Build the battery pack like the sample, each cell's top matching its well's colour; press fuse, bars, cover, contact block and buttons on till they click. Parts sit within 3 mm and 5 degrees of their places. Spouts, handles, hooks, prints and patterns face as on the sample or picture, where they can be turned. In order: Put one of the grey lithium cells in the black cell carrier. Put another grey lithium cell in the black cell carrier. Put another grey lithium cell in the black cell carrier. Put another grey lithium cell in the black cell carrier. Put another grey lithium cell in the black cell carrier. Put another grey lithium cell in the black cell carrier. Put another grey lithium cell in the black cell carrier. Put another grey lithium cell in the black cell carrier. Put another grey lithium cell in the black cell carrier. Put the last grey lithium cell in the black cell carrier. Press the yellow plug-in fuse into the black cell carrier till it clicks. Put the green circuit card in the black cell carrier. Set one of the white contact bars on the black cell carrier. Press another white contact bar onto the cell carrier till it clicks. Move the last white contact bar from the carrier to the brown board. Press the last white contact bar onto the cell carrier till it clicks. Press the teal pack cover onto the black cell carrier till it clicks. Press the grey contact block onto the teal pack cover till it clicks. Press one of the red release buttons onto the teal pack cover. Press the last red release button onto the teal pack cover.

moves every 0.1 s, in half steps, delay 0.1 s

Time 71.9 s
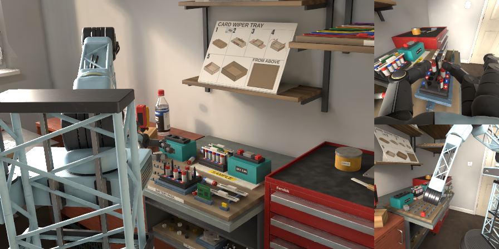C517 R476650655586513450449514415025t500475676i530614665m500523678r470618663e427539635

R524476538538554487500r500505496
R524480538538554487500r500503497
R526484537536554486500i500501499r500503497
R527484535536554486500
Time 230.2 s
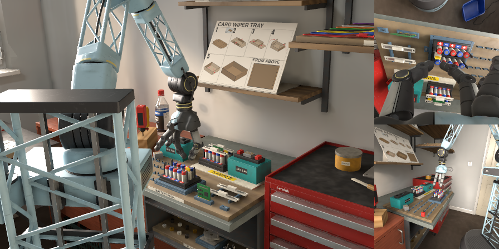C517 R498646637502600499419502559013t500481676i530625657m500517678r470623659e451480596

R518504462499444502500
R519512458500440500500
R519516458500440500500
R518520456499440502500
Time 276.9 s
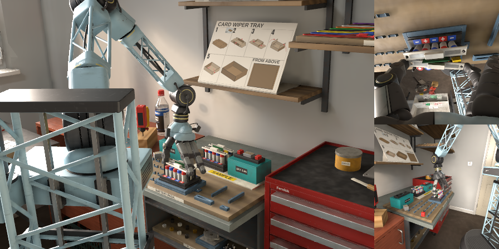C517 R487661645489599491560500420131t500421676i530621661m500575678r470624657e428504618

R498494499506498496500t500545501i500494505m500431491r500493506
R496490498509496495500t500546500i500493505m500431489r500492506
R497488497509496493500t500546499i500495504r500492506
R494506510499500502500t500531495i500496503m500439486r500492506
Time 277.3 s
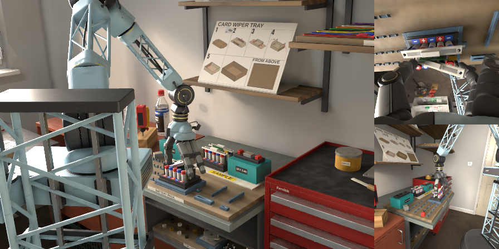C517 R489659643492600495560501420085t500450679i530612667m500559679r470616664e428501616

Rt500519494i500495503m500442483r500492505
R488514519t500518494i500497502m500441482r500492505
Rr500493504
R485508516504494502500i500497502r500492504
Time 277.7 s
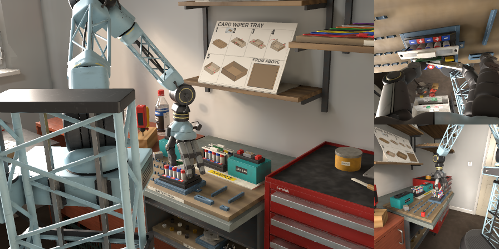C517 R489659643491599493558500419070t500463676i530608670m500556678r470606671e427501616

R484508517i500497502
Ri500498501r500494503
R487508516r500494503
Ri500499500
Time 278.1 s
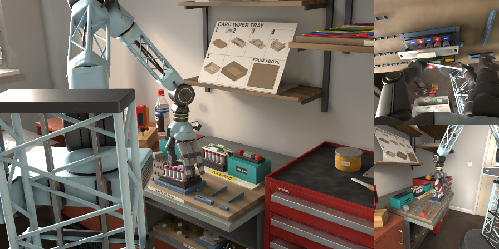C517 R489659643492599493559499419069t500463675i530605672m500556678r470599675e427502616

Ri500498501
Ri500496502
Ri500496502
Ri500496502
Ri500497502
Ri500497501
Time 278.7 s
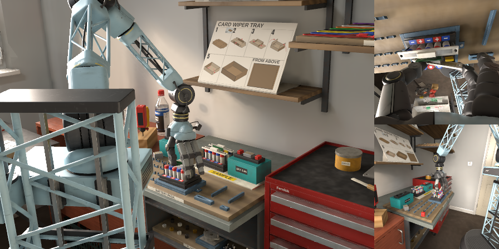C517 R489659643492599493559499419069t500463675i530600674m500556678r470595676e427502616

hold
Ri500499500
Ri500497501
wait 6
Rt500514496
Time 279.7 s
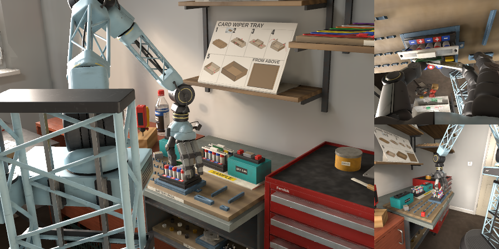C517 R489659643492599494558499419070t500463675i530595676m500556678r470595676e427502616

hold
hold
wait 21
R499502502500500500500
hold
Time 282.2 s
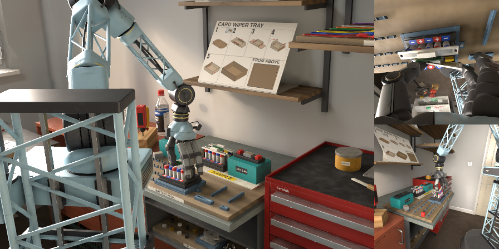C517 R489659643492599494558500419071t500462675i530595676m500556678r470595676e427501616

hold
Rt500508498m500451485
hold
hold
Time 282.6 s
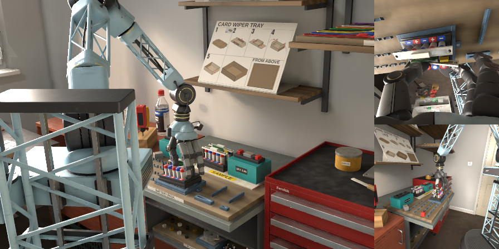C517 R490658641493599493557498418052t500469674i530595676m500545677r470595676e427501616

R489506517t500503499m500472494
Rt500499500m500497500
Rm500500501
Rt500497501m500498500
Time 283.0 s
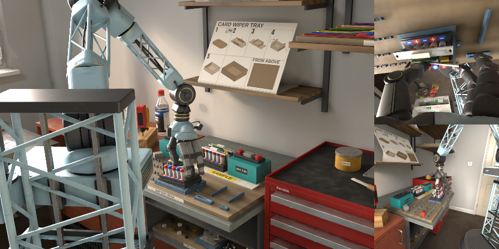C517 R490658642492599493557499418053t500471673i530595676m500548677r470595676e427501616

Rm500493500
Rt500496500
Rt500492501m500492499
Rt500481502i500514492m500495500r500514492
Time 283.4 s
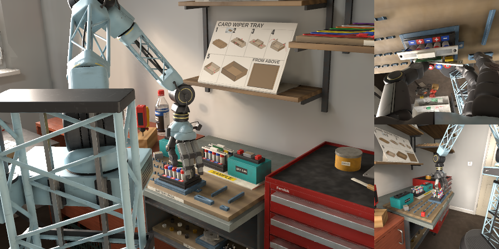C517 R489659643492599493558499419063t500470673i530595676m500557678r470595676e427502616

Rt500471502i500517491m500498500r500519489
Rt500464501i500517490m500502500r500520488
Rt500465498i500515490m500505500r500518488
Rt500477498i500513490m500507500r500512491
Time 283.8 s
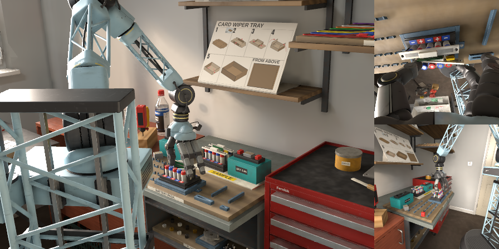C517 R489659643492599494558500419090t500447675i530610668m500560678r470611667e427501616

Rt500497500i500511492m500507500r500508493
Rt500507501m500505500
Rt500510502m500501500r500502498
Ri500501499m500498500
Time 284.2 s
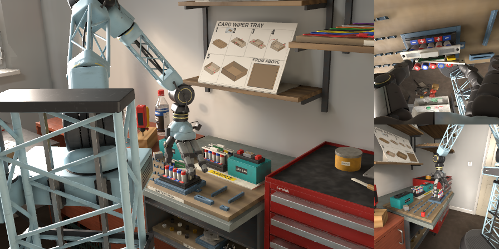C517 R489659644492599494558500419113t500431675i530624658m500568678r470623658e427501616

Rm500497500
Rm500496500
Rm500496500
hold
Rm500497500
R497498501
R491494505502496501500
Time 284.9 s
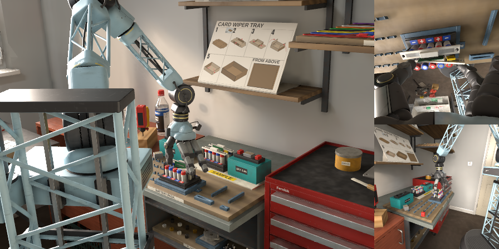C517 R489659643492599494558500419102t500437676i530624657m500563678r470624657e427501616

R486486507504494502500
R488468504m500496501
R494454500500494500500m500498501
R500448494498484499500t500504500
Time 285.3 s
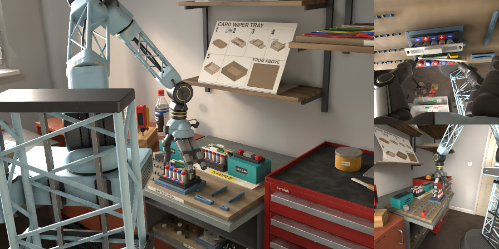C517 R487656644491600495561501420102t500437676i530624657m500563678r470624657e426498613

R505452489496470498500t500507500m500502500
R511466489496456498500t500510500
R511484489494446498500t500509500
R513496490493440495500t500507500
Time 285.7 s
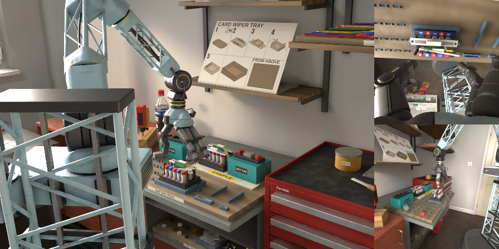C517 R488646642494599492576500435097t500442676i530624657m500563678r470624657e425492608

R515504491493438495500e497502501
R513510488493436495500t500504500
R513512488493436495500t500505500
R513512488493438495500t500508500
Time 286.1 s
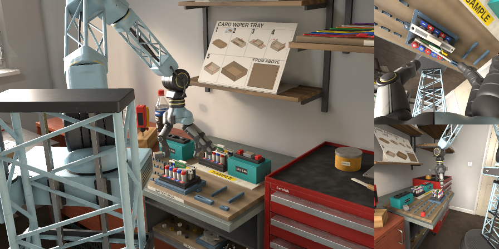C517 R491646640502599486597495476091t500449676i530624657m500564678r470624657e426491607

R515514489493438495500t500510500
R515516489493436495500t500511500
R515516489493436495500t500512500
R513514488495438496500t500512500
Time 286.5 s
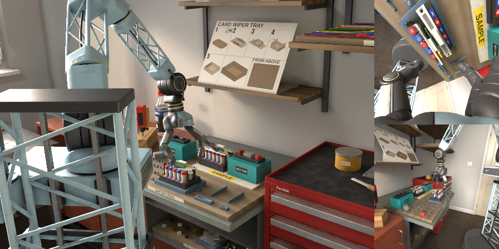C517 R494649638511598485598492518084t500456676i530624657m500564678r470624657e428490607

R513514488495440496500t500512500
R515514489495444496500t500512500
R511514489495450496500t500512500
R507510492497462497500t500502499m500495500
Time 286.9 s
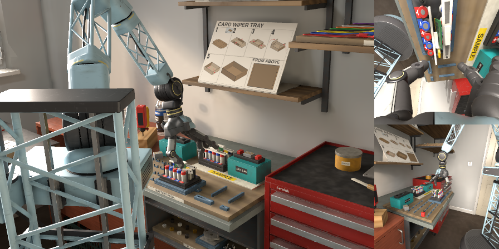C517 R498653635521597488576491565069t500471676i530624657m500564678r470624657e431489606

R507506494497474497500t500507497i500495504m500482500r500495504
R503502497498486499500t500503500i500501500m500498500r500501500
R503500499500496500500i500501499m500499500
Rt500502501m500501499
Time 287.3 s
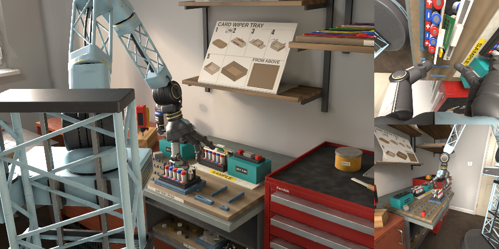C517 R499654634525596491560492580051t500478675i530622659m500553678r470622659e433488605

R500500500t500502501m500494500r500501499
Rt500502500m500490500
Rm500489500
Rm500488500
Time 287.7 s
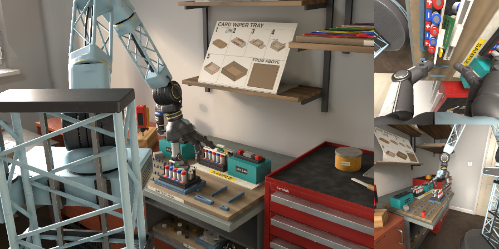C517 R499654634525596492560492580050t500480676i530624657m500553678r470625657e433488605

Rm500488500
Rm500488500
Rm500488500
Rm500488500
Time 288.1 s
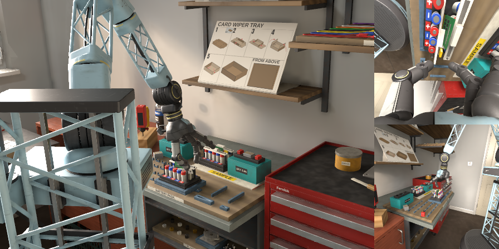C517 R499654634525596491560492579034t500480676i530624657m500538678r470625657e433488605

Rm500488500
Rm500488500
Rt500503499m500496499
Rt500510496i500496504m500486494r500495504
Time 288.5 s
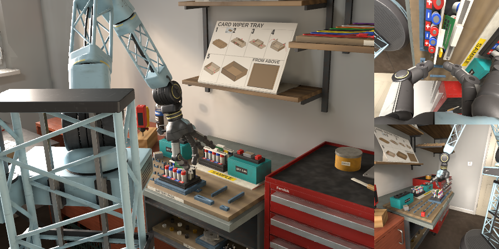C517 R499654634525596491560492579020t500480676i530624657m500524678r470625657e433488605

Rt500501500i500501500m500498500r500501500
R501500498t500500501m500498501
R503504497t500498502m500501503
R505506493499502497500i500501499m500497501
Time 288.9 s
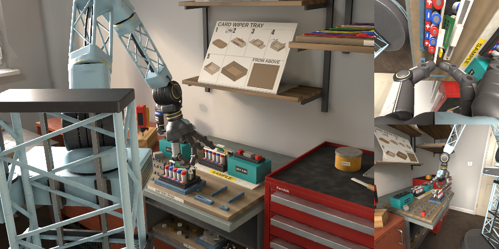C517 R499654634525596491560491579008t500485674i530624658m500517676r470623658e433488605

R505508493t500502499m500496498r500499501
R503508493498502499500t500508497i500498502m500488495r500494505
R505508493500502500500t500499500i500501499m500499500r500499500
R504510495500502500500t500503499i500501499m500497499r500499501
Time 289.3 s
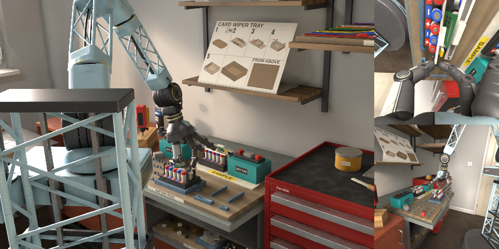C517 R500656633526596490561492579004t500485675i530623659m500513676r470624658e433489607

R502510496t500506498i500498502m500492498r500496504
R503510497500502500500t500497501i500503497m500503502r500502498
R503510497i500503497
Rt500495502r500503497
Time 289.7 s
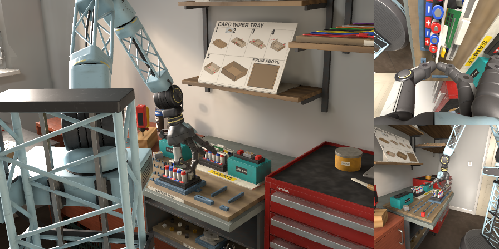C517 R501658632526596490562492578000t500488674i530621660m500508675r470622660e434491608

R500504500i500504496r500505496
Rm500501500
R500500500
Ri500505496r500501499
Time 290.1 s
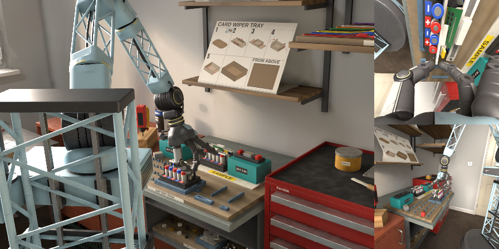C517 R501659632526596490562491578007t500484676i530622660m500514678r470623658e435492609

hold
Ri500503497
hold
Rt500498500m500502500
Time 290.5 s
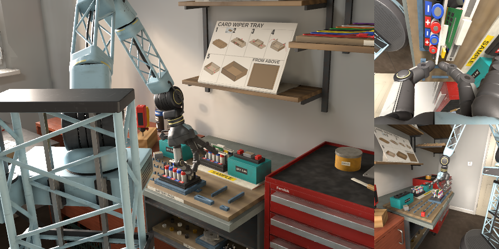C517 R501659632526596490562491578007t500484676i530625656m500514678r470625657e434491609

hold
R500500500501500503500e505498498
R503500497508500507500e540484486
R506500496514500514500e576470473
R507498494517500518500e594466465
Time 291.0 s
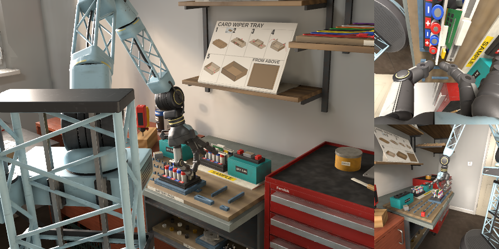C517 R501659632524597492562491578011t500482676i530625656m500516678r470625657e437490608

R506500496515500517500e593472462
R503500497514500514500
R504500495514500514500e587482462
R506498496514500514500
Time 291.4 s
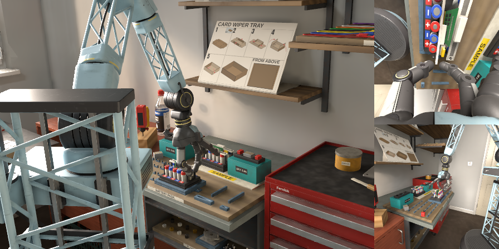C517 R501660631512599502563491577011t500482676i530625656m500516678r470625657e456485601

R503502497512500513500
R503502499512500513500
R503500499512500513500e583496456
R503500497512502513500
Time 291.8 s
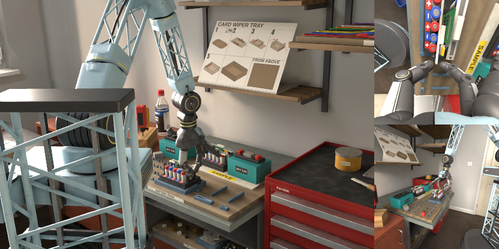C517 R502660631503599511564490576011t500482676i530625656m500516678r470625657e473482593

R503502497512500513500
R503504497513500512500e585506450
R503504497512500513500
R500504500512500513500
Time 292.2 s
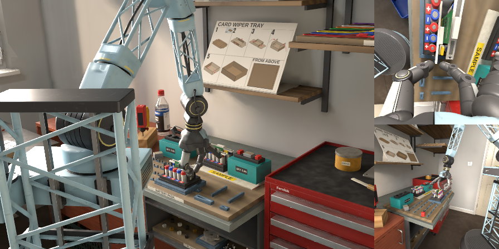C517 R502660631495598518565489575011t500482676i530625656m500516678r470625657e490482584

R503502499512500513500e583516445
R503504497512500513500e581520444
R501504498514500514500e585526440
R503504499516500515500
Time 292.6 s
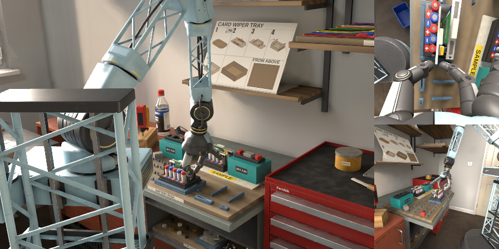C517 R502661631485595526566489574011t500482676i530625656m500516678r470625657e506486574

R503506499515500517500e579534437
R503504499511500511500
hold
hold
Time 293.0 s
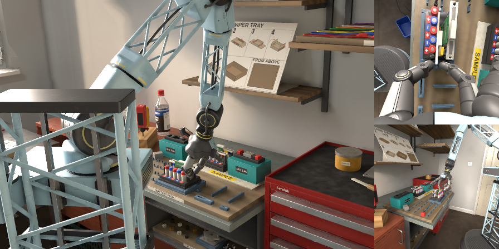C517 R502662631477591535567489573011t500482676i530625656m500516678r470625657e521492562

hold
hold
R497502501
R493502501
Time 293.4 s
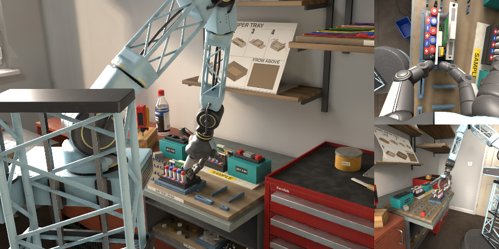C517 R502662631476590536567489573011t500482676i530625656m500516678r470625657e522492561

R493504501
R495504502
hold
hold
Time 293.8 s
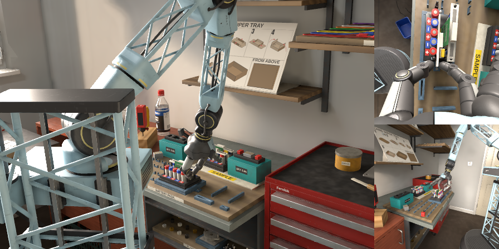C517 R501663631476590536567489573011t500482676i530625656m500516678r470625657e523493561

Rt500502500m500499500
Rt500505500m500495500
hold
Rt500505500m500495500
Rt500505500m500495500
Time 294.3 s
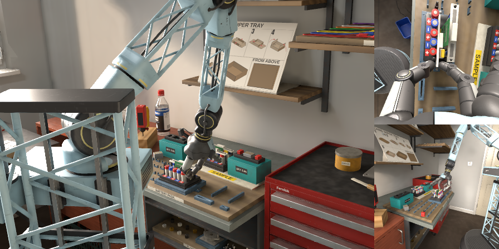C517 R501663631476590536567489573005t500485676i530625656m500513678r470625657e523493561

Rt500503500m500499500
Rt500508496i500497503m500488494r500498502
Rt500515492i500493506m500475487r500494505
Rt500522488i500493506m500466480r500493506
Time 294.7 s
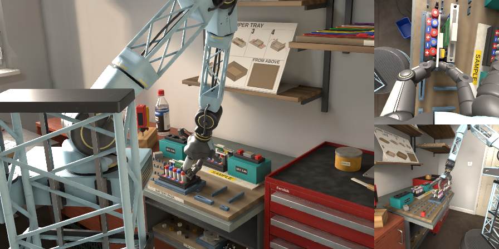C517 R501663631476590536567489573000t500488676i530624657m500511678r470624658e523493561

Rt500520489i500492506m500468481r500492506
Rt500520489i500492506m500467481r500492506
Rt500520490i500492506r500492506
Ri500492505r500492505
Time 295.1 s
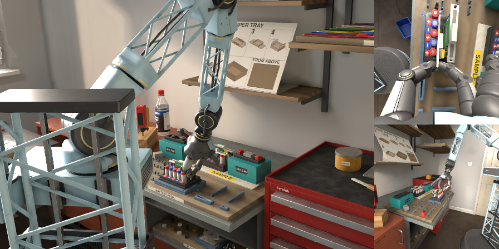C517 R501663631476590536567489573000t500489675i530615665m500510677r470614665e523493561

Ri500492505r500492505
Ri500492505r500492505
R500498500i500492505r500492505
R500494500i500492505r500492504
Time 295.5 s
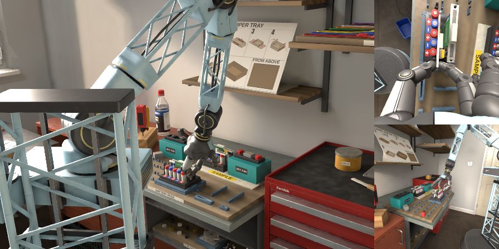C517 R501663631476590536567489573000t500489675i530605671m500510677r470605671e523493561

R500490500
R501488498
R501490498r500496502
R500490500
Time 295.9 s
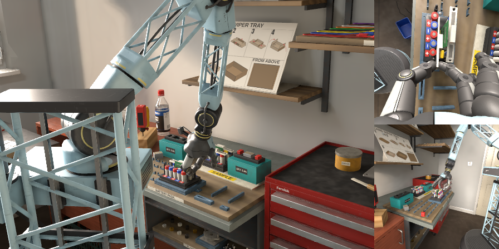C517 R501661631476590536567489573000t500489675i530599675m500510677r470598675e521492562

R500488500
R500486500
R500488500
R501490498
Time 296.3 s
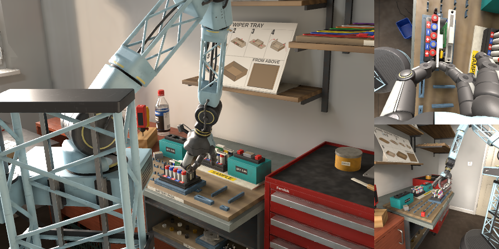C517 R501658631476590536567489573000t500489675i530598675m500510677r470595677e518489562

R501490498e485488505
R500488500e484488507
R497488501e485490505
R500490500e487490501
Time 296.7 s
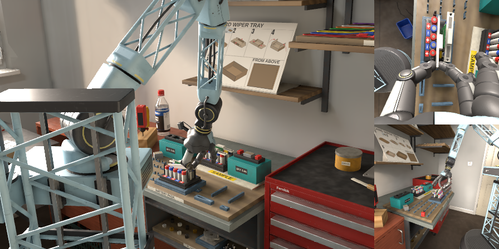C517 R501656631476590536567489573000t500489675i530598675m500510677r470595677e515486562

R501490498e487492501
R500490500e487490501
R499490502499500502500e488492502
R500494500e493494501
